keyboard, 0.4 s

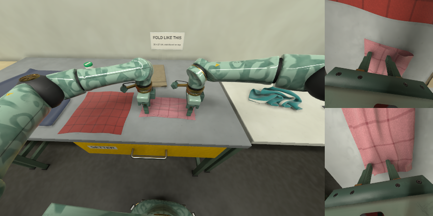R 131 415 351, -1 100 0, 9 0 100, 40. L -76 415 365, 0 100 -1, 8 1 100, 40. Base. Head 6 49. Camera 1274, 0 75 66, 100 0 0

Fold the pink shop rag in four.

R> d1 r27 w11 k1 e10 z7 L> a1 r25 s9 i2 q11 z6
